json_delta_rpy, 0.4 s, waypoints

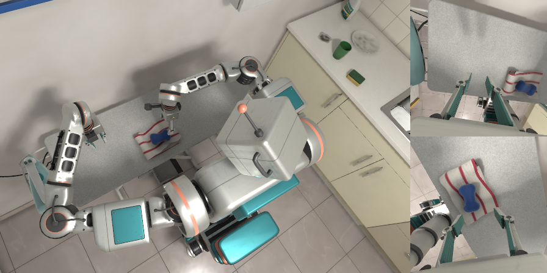R 452 122 987, 0 1 -100, 99 -14 0, 84. L 479 432 1030, 1 -9 -100, 5 -99 9, 41. Camera -42 426 2141, 28 -34 -90, -50 -85 17

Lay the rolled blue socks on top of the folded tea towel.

{"right": {"position": {"x": 36.0, "y": -74.9, "z": 15.9}, "rotation": {"roll": -0.5, "pitch": 0.1, "yaw": -1.7}, "grip": 0.59}, "left": {"position": {"x": 0.2, "y": -0.3, "z": -0.2}, "rotation": {"roll": 0.1, "pitch": 0.0, "yaw": 0.0}}}
